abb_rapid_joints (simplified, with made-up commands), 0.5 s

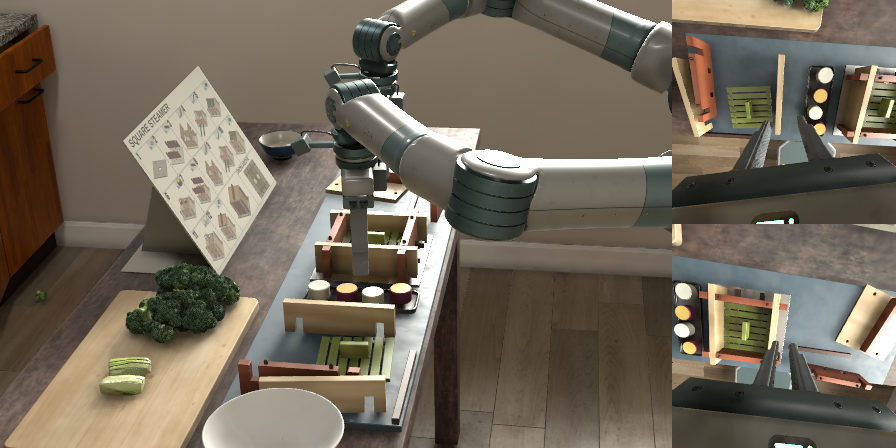R joints 111 22 -106 87 -71 83 61, 651 -94 139, 1 0 -100, 0 -100 0, 20. L joints 107 42 -97 97 102 -92 -114, 627 249 145, 1 0 -100, 21 -98 0, 49. Torso joints 625. Base. Camera 303 1793 976, 20 -88 -44, -98 -20 -5
T_ROB_R: MoveAbsJ [111.0,22.3,-106.0,87.2,-70.8,83.5,61.1], v10, fine, tool0;
T_ROB_R: g_MoveTo 20.1;
T_ROB_L: MoveAbsJ [106.7,42.0,-97.1,96.7,102.2,-92.4,-113.7], v10, fine, tool0;
T_ROB_L: g_MoveTo 49.1;
Set_torso [624.6];
Set_base [0.0,0.0,0.0];

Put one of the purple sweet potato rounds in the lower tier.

T_ROB_R: MoveAbsJ [114.5,36.3,-107.1,90.7,-71.1,87.8,51.0], v300, fine, tool0;
T_ROB_L: MoveAbsJ [105.4,37.0,-100.3,103.8,101.3,-86.2,-80.1], v200, fine, tool0;
Set_torso [623.4];
